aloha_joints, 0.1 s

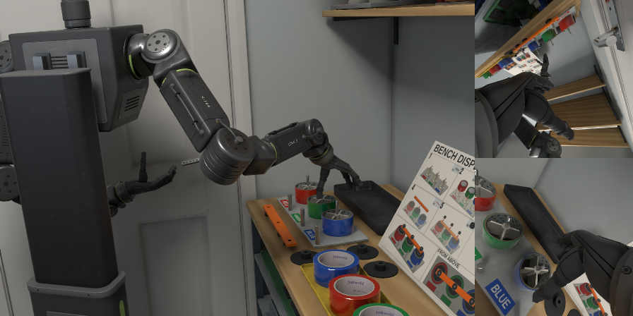R joints -42 32 42 110 30 -58 30, 264 -574 125, 0 0 -100, 70 -71 0, 81, tips 12 -16 101, 17 94 102, 3 94 102, -11 95 99, -24 93 82. L joints -21 10 -36 92 137 -60 57, 251 -72 204, 28 -39 88, -1 91 41, 81, tips 13 10 103, 18 -89 104, 3 -90 105, -11 -90 102, -24 -88 86. Torso joints 919. Base. Camera -1088 -736 607, 92 29 -27, 28 -96 -7
[-0.361, 0.180, -0.621, 1.599, 2.399, -1.043, 0.991, 1.00, 0.013, 0.010, 0.103, 0.018, -0.089, 0.104, 0.003, -0.090, 0.105, -0.011, -0.090, 0.102, -0.024, -0.088, 0.086, -0.724, 0.566, 0.737, 1.923, 0.532, -1.006, 0.521, 1.00, 0.012, -0.016, 0.101, 0.017, 0.094, 0.102, 0.003, 0.094, 0.102, -0.011, 0.095, 0.099, -0.024, 0.093, 0.082, 0.919, 0.000, 0.000, 0.000]

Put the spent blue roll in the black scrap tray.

[-0.360, 0.180, -0.621, 1.598, 2.399, -1.043, 0.991, 1.00, 0.013, 0.010, 0.103, 0.018, -0.089, 0.104, 0.003, -0.090, 0.105, -0.011, -0.090, 0.102, -0.024, -0.088, 0.086, -0.721, 0.564, 0.732, 1.916, 0.530, -0.996, 0.519, 1.00, 0.013, -0.016, 0.101, 0.017, 0.094, 0.102, 0.003, 0.094, 0.102, -0.011, 0.095, 0.099, -0.024, 0.092, 0.082, 0.919, 0.000, 0.000, 0.000]
